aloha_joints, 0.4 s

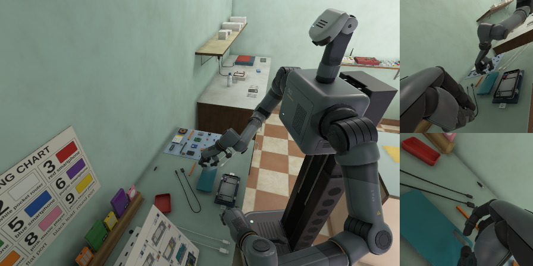R joints 5 31 -51 114 -12 -78 69, 460 -106 866, 0 -1 -100, 98 -17 0, 6, tips 17 30 108, 25 63 109, 6 44 75, -13 40 66. L joints -12 37 14 95 -79 85 99, 408 284 981, 8 -43 -90, -34 84 -43, 0, tips 16 -41 123, 24 -52 125, 6 -50 124, -13 -52 121. Torso joints 756. Base. Camera 530 687 1687, -3 -80 -60, -100 6 -3
[-0.208, 0.638, 0.245, 1.658, -1.386, 1.491, 1.726, 0.00, 0.016, -0.041, 0.123, 0.024, -0.052, 0.125, 0.006, -0.050, 0.124, -0.013, -0.052, 0.121, 0.085, 0.544, -0.892, 1.996, -0.206, -1.363, 1.212, 0.07, 0.017, 0.030, 0.108, 0.025, 0.063, 0.109, 0.006, 0.044, 0.075, -0.013, 0.040, 0.066, 0.756, 0.000, 0.000, 0.000]

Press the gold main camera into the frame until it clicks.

[-0.207, 0.638, 0.244, 1.657, -1.386, 1.491, 1.726, 0.00, 0.016, -0.043, 0.122, 0.024, -0.050, 0.125, 0.006, -0.050, 0.124, -0.013, -0.052, 0.121, 0.175, 0.762, -0.772, 1.921, 0.168, -1.025, 0.880, 0.07, 0.017, 0.030, 0.108, 0.025, 0.062, 0.109, 0.006, 0.043, 0.075, -0.013, 0.040, 0.067, 0.756, 0.000, 0.000, 0.000]
